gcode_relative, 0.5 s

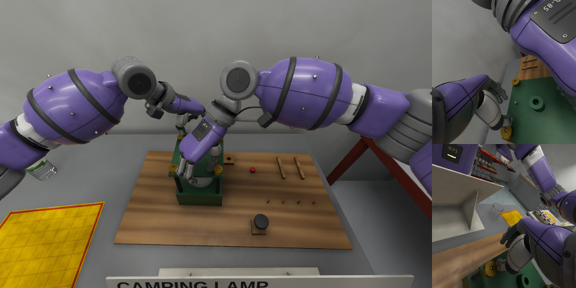R 406 33 939, 0 1 -100, -57 82 1, 34, tips 14 26 123, 24 75 126, 6 75 125, -10 40 66. L 544 67 940, 1 0 -100, -57 82 0, 34, tips 16 -26 123, 24 -75 125, 7 -76 126, -10 -40 66. Base. Head 0 47. Camera 174 0 1288, 68 0 -73, 0 -100 0

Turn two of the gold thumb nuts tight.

T1 G91 G1 X-3.6 Y-22.5 Z-0.4 A0.0 B0.0 C0.0 S46.1
T1 M100 (thumb) 1.7 -5.9 1.0
T2 G91 G1 X3.4 Y22.2 Z-0.2 A0.0 B0.0 C0.0 S46.5
T2 M100 (thumb) -2.1 6.7 0.5
